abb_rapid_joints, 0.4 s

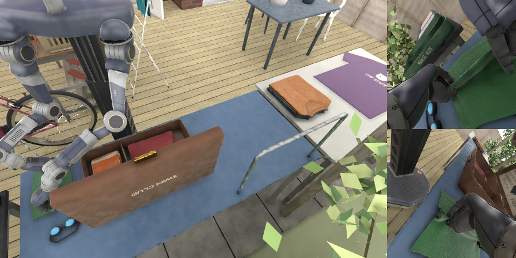R joints 16 14 2 77 33 -108 -127, 393 -213 833, 14 3 -99, -37 93 -2, 1, tips 14 36 125, 19 55 125, 2 49 126, -12 47 122, -28 86 110. L joints -15 49 -56 37 52 -37 -31, 548 -152 831, 13 5 -99, -37 93 0, 0, tips 16 -40 124, 22 -55 125, 3 -49 127, -13 -47 122, -27 -49 109. Torso joints 693. Base. Camera 897 463 1806, -61 5 -79, 5 100 2
T_ROB_R: MoveAbsJ [16.3,14.2,2.0,77.1,32.6,-107.8,-127.4], vmax, fine, tool0;
T_ROB_R: g_MoveTo 1.2;
T_ROB_R: Set_thumb [13.7,36.0,124.5];
T_ROB_R: Set_index [19.2,55.3,124.7];
T_ROB_R: Set_middle [2.0,49.2,126.3];
T_ROB_R: Set_ring [-12.4,46.8,121.9];
T_ROB_R: Set_little [-27.9,85.5,110.3];
T_ROB_L: MoveAbsJ [-15.1,48.9,-56.3,36.8,52.0,-37.1,-31.3], vmax, fine, tool0;
T_ROB_L: g_MoveTo 0.0;
T_ROB_L: Set_thumb [16.3,-39.7,123.8];
T_ROB_L: Set_index [21.6,-55.1,124.5];
T_ROB_L: Set_middle [2.6,-49.3,126.5];
T_ROB_L: Set_ring [-12.5,-46.9,122.0];
T_ROB_L: Set_little [-27.1,-49.2,109.3];
Set_torso [693.3];
Set_base [0.0,0.0,0.0];

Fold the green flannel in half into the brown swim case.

T_ROB_R: MoveAbsJ [15.3,13.8,1.6,85.9,32.9,-111.9,-123.0], vmax, fine, tool0;
T_ROB_R: g_MoveTo 0.0;
T_ROB_R: Set_thumb [21.2,78.6,100.1];
T_ROB_R: Set_index [19.9,35.3,114.8];
T_ROB_R: Set_middle [5.3,35.4,118.3];
T_ROB_R: Set_ring [-12.5,47.2,121.9];
T_ROB_R: Set_little [-27.7,87.2,110.0];
T_ROB_L: MoveAbsJ [-11.4,49.8,-56.7,45.2,48.2,-43.8,-26.5], vmax, fine, tool0;
T_ROB_L: g_MoveTo 0.4;
T_ROB_L: Set_thumb [21.1,-79.8,99.8];
T_ROB_L: Set_index [19.8,-34.6,115.2];
T_ROB_L: Set_middle [5.8,-34.7,117.6];
T_ROB_L: Set_little [-27.5,-49.9,109.3];
Set_base [0.0,0.1,0.0];
